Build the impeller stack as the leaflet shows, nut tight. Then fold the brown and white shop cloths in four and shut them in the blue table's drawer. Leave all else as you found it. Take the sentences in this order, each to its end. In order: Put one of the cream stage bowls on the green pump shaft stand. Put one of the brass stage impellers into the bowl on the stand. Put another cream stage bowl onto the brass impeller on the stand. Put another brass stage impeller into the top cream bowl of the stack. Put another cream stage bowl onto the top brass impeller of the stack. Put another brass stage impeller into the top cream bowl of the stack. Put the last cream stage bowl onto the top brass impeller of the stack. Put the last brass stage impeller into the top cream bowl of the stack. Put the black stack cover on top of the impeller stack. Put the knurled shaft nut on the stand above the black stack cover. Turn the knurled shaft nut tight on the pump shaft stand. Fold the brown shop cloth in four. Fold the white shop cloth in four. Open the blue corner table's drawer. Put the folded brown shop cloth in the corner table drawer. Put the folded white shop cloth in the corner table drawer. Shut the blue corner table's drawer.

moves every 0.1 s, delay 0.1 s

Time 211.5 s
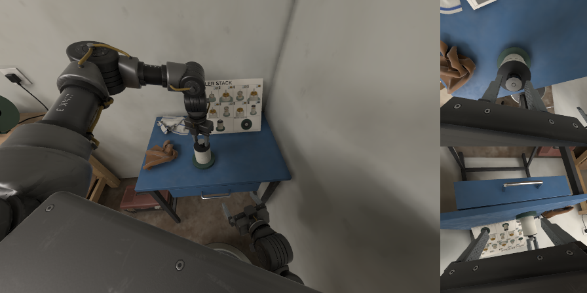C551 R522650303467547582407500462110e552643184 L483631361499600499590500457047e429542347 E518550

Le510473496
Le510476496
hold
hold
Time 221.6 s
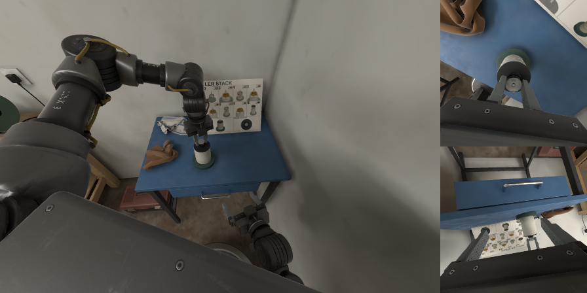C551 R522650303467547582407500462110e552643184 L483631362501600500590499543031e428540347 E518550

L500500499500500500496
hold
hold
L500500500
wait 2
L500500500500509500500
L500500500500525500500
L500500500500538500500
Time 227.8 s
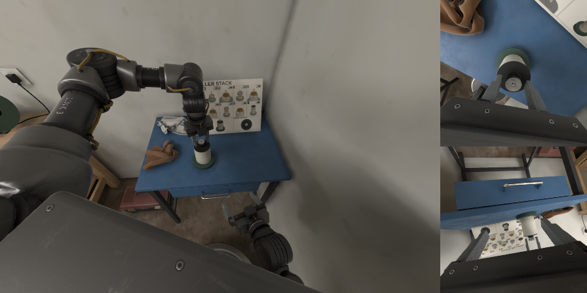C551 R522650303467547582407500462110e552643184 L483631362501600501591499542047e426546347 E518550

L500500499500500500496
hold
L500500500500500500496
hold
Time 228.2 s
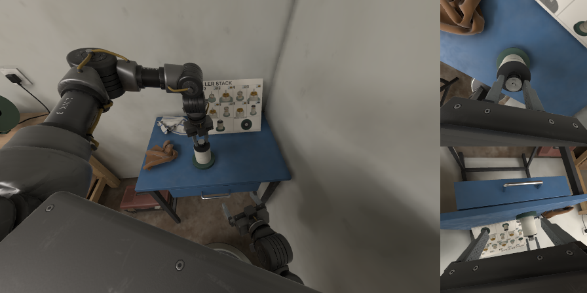C551 R522650303467547582407500462110e552643184 L483631361501600501591499542039e426546347 E518550

L500500500500500500496
hold
L500499500500500500496
hold
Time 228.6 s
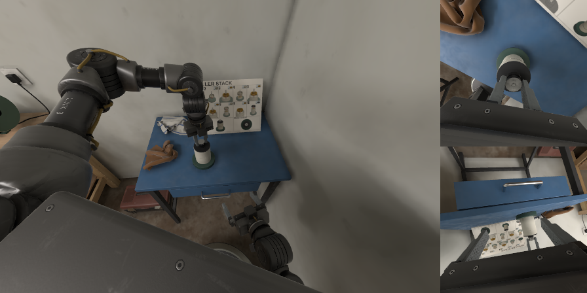C551 R522650303467547582407500462110e552643184 L483631361501600501591499542031e426546347 E518550

L500499500500500500496
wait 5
L500499500500509500500
L500499500500525500500
L500499500500538500500
L500499500500542500500
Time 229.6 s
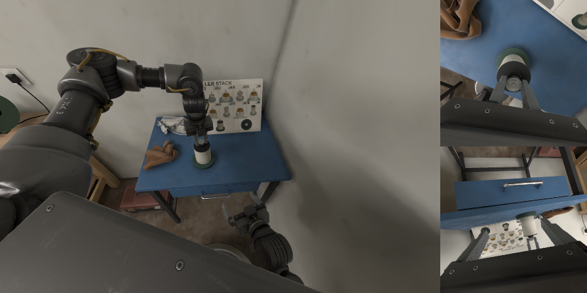C551 R522650303467547582407500462110e552643184 L483631361501600500596499529030e426546347 E518550

L500499500500543500500
L500499500500543500500
L500499500501543500500
L500499500501543500500
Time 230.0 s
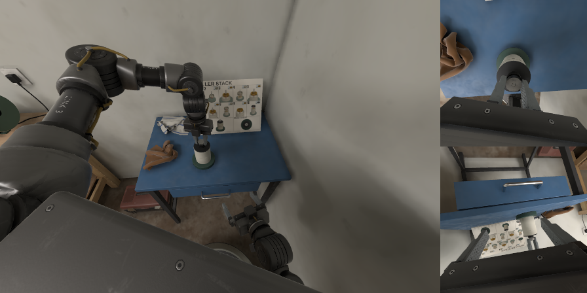C551 R522650303467547582407500462110e552643184 L483631361501600499593499464030e427544347 E518550

L500499500500544500500
L500499500500543500500
L500499500500543500500
L500499500500543500500
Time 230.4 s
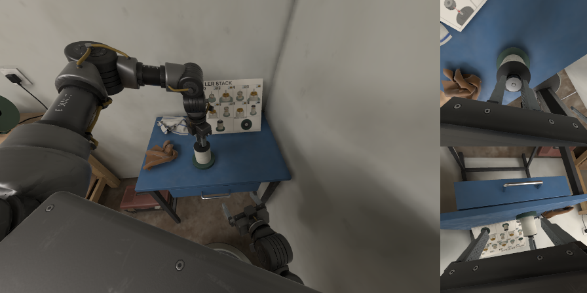C551 R522650303467547582407500462110e552643184 L483631361501600499562499422030e428543347 E518550

L500499500501543500500
L500499500501543500500
L501499500500543500500
L501499500500543500500
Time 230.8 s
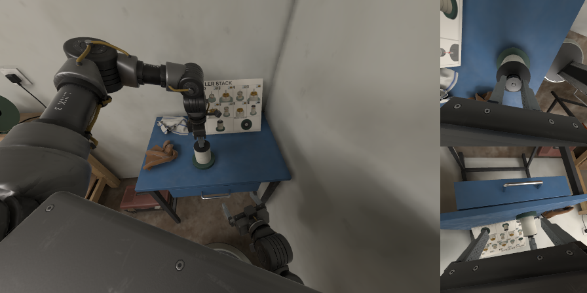C551 R522650303467547582407500462110e552643184 L483631361500600499508499400030e428541347 E518550

L500499500500543500500
L500499500500543500500
L500499500500543500500
L500499500500543500500
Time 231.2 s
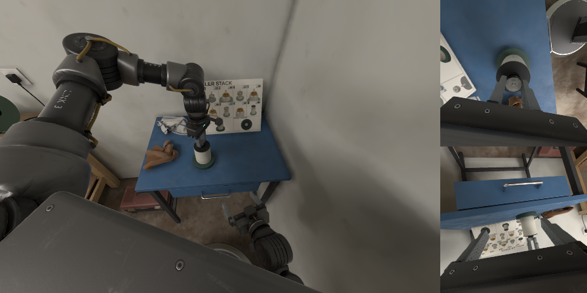C551 R522650303467547582407500462110e552643184 L483631361500600499450499413030e429539347 E518550

L500499500500543500500
L501499500500535499500
L501499500500518499500
hold
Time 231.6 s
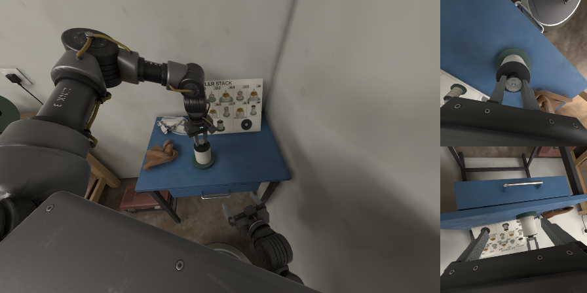C551 R522650303467547582407500462110e552643184 L483631361500600499412499453030e430537347 E518550

L500499500500501500500
hold
hold
L500500500500500500517
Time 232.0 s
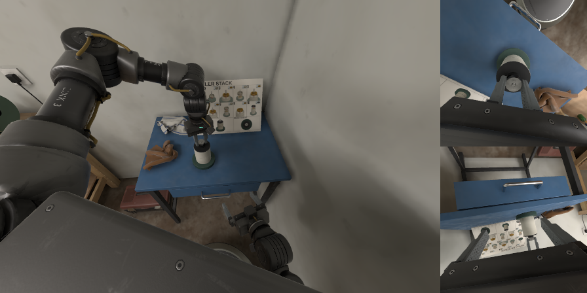C551 R522650303467547582407500462110e552643184 L483631361500600499409500458030e430537346 E518550

hold
hold
hold
hold
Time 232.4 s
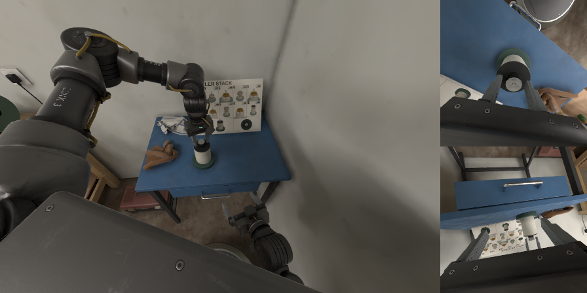C551 R522650303467547582407500462110e552643184 L483631362500600499409500458047e430537347 E518550

hold
L500500499500487500500
L500500499500463500500
L500500500500444500500
L500500500500436500500
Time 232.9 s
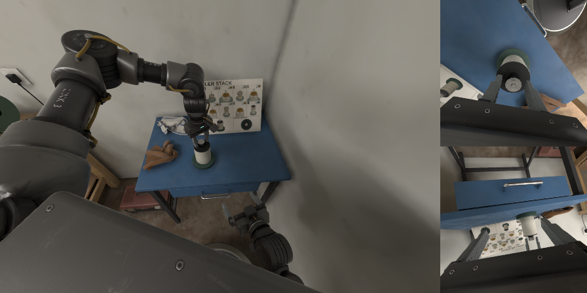C551 R522650303467547582407500462110e552643184 L483631361500600499427500432047e429538347 E518550

L500500500499435500500
L500500500499435500500
L500500500500436500500
L500500500500435500500
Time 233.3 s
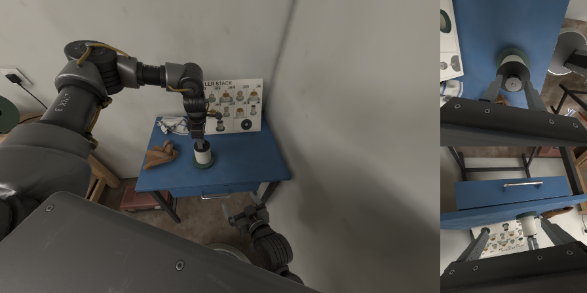C551 R522650303467547582407500462110e552643184 L483631361501600499519499402047e427544347 E518550

L500500500500435500500
L500500500500435501500
L500500500500436500500
L501500500500435500500
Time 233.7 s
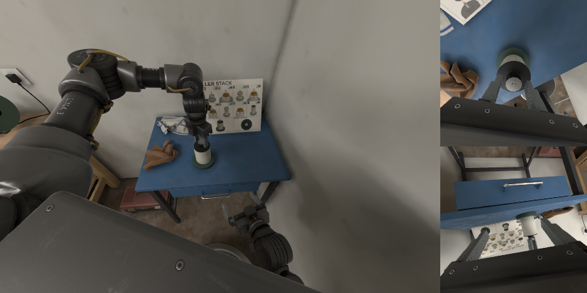C551 R522650303467547582407500462110e552643184 L483631361501600500583499444047e426547347 E518550

L500500500499436500500
L500500500499435500500
L499500500500448500500
L500499500500473500500
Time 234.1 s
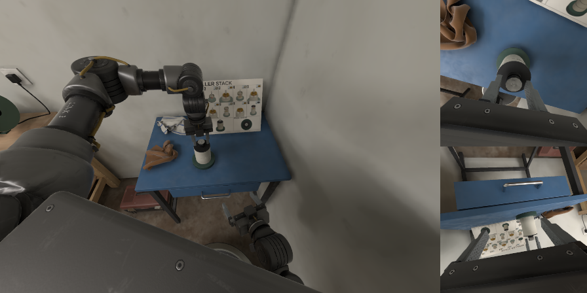C551 R522650303467547582407500462110e552643184 L483631361501600500596499529047e426551347 E518550

L500500500500492500500
L501500500
hold
hold
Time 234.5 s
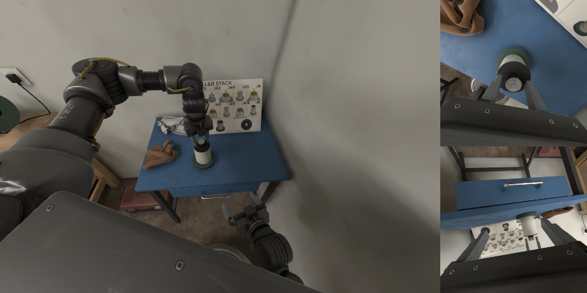C551 R522650303467547582407500462110e552643184 L483631362501600501591498542047e426552347 E518550

hold
L500500500500500500496
hold
L500500500500500500496
hold
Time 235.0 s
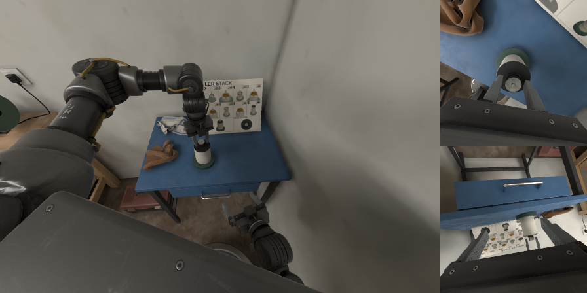C551 R522650303467547582407500462110e552643184 L483631362501600501591498542043e426552347 E518550

L500499499500500501496
hold
L500500500500500500496
hold
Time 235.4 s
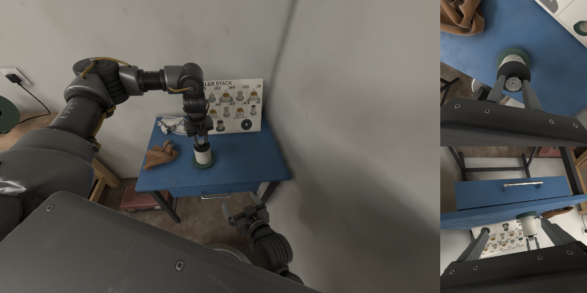C551 R522650303467547582407500462110e552643184 L483631361501600501591499542036e426551347 E518550

L500500500500500500496
hold
hold
hold
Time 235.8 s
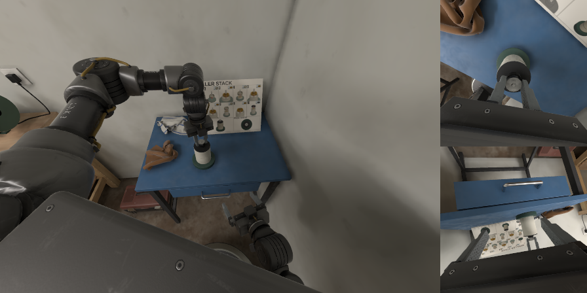C551 R522650303467547582407500462110e552643184 L483631361501600501591499542031e426551347 E518550

L501500500500500500496
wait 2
L500500500500509500500
L500500500500525500500
L500500500500537500500
L501500500500543500500
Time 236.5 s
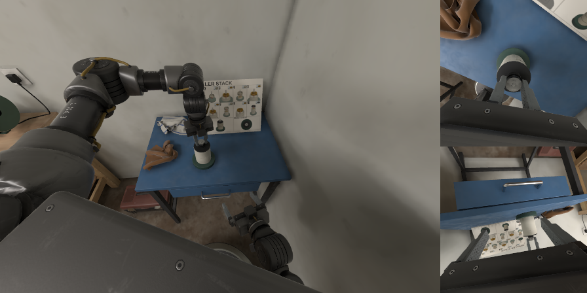C551 R522650303467547582407500462110e552643184 L483631362501600501596499529030e426551347 E518550

L500500500500543500500
L500500500500543500500
L500500500500543500500
L500500500500544499500
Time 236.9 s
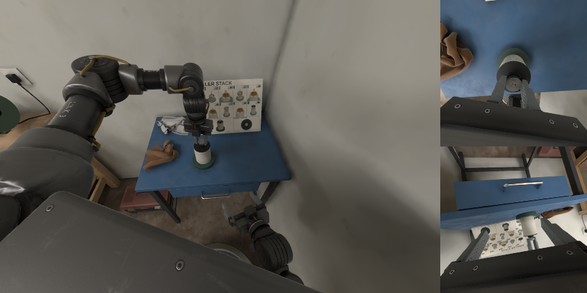C551 R522650303467547582407500462110e552643184 L483631362501600500596499471030e426550347 E518550

L500500500500543499500
L500500500500544499500
L500500500500544500500
L501500500500543500500
